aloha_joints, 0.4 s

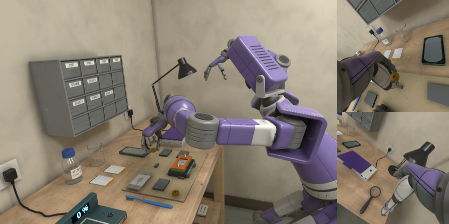R joints 64 126 -1 99 125 -78 6, 377 -423 313, 0 0 -100, 100 0 0, 96, tips 15 -12 123, 21 106 124, 4 106 125, -13 107 122. L joints 136 35 -91 98 63 -97 93, 603 148 87, 0 0 -100, -84 -55 0, 23, tips 15 -27 124, 24 -65 126, 6 -65 125, -10 -42 56. Torso joints 315. Base. Camera 248 986 497, 30 -92 -26, -96 -29 -8
[2.366, 0.608, -1.589, 1.706, 1.104, -1.694, 1.617, 0.24, 0.015, -0.027, 0.124, 0.024, -0.065, 0.126, 0.006, -0.065, 0.125, -0.010, -0.042, 0.056, 1.125, 2.197, -0.022, 1.721, 2.177, -1.356, 0.111, 1.00, 0.015, -0.012, 0.123, 0.021, 0.106, 0.124, 0.004, 0.106, 0.125, -0.013, 0.107, 0.122, 0.315, 0.000, 0.000, 0.000]

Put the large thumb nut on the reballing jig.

[2.483, 0.573, -1.683, 1.868, 1.293, -1.895, 2.064, 0.08, 0.017, -0.039, 0.121, 0.023, -0.057, 0.124, 0.006, -0.060, 0.124, -0.010, -0.043, 0.056, 1.124, 2.198, -0.019, 1.718, 2.178, -1.358, 0.111, 1.00, 0.015, -0.012, 0.123, 0.021, 0.106, 0.124, 0.004, 0.106, 0.125, -0.013, 0.107, 0.122, 0.314, 0.000, 0.000, 0.000]
